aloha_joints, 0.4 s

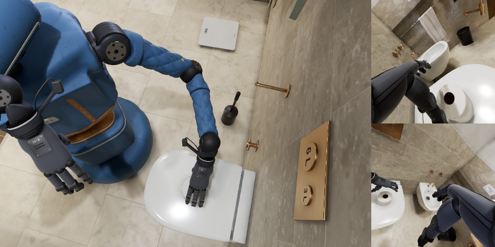R joints 136 9 -74 114 -91 107 -76, 431 28 589, 0 0 -100, 100 0 0, 96, tips 17 -13 122, 29 106 123, 6 107 125, -18 107 121. L joints 35 48 -24 99 68 -56 -26, 589 292 197, 8 -7 -99, -71 69 -11, 96, tips 17 31 113, 31 -123 113, 6 -123 114, -20 -123 111. Torso joints 149. Camera 681 200 1168, -32 18 -93, 50 86 -1
[0.611, 0.835, -0.413, 1.722, 1.194, -0.977, -0.462, 1.00, 0.017, 0.031, 0.113, 0.031, -0.123, 0.113, 0.006, -0.123, 0.114, -0.020, -0.123, 0.111, 2.373, 0.158, -1.287, 1.992, -1.590, 1.866, -1.331, 1.00, 0.017, -0.013, 0.122, 0.029, 0.106, 0.123, 0.006, 0.107, 0.125, -0.018, 0.107, 0.121, 0.149]

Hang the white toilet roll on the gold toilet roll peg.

[0.637, 0.804, -0.437, 1.679, 1.187, -0.974, -0.500, 1.00, 0.017, 0.030, 0.113, 0.031, -0.123, 0.113, 0.006, -0.123, 0.114, -0.019, -0.124, 0.110, 2.372, 0.158, -1.287, 1.991, -1.590, 1.865, -1.331, 1.00, 0.017, -0.013, 0.122, 0.029, 0.106, 0.124, 0.006, 0.107, 0.125, -0.018, 0.107, 0.121, 0.149]
